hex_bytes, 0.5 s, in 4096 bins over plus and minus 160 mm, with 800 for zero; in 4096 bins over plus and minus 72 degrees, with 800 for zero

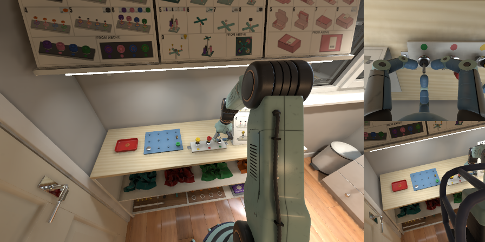R 234 614 517, -1 100 1, -93 -1 37, 30, tips 0 -23 133, 20 11 132, -21 12 132. Base. Head -25 42. Camera 666, 0 67 74, 100 0 0

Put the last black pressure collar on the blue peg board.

7FE8078C1800800800CD08008267FA7E57F27FF81A7F3800800800800800800
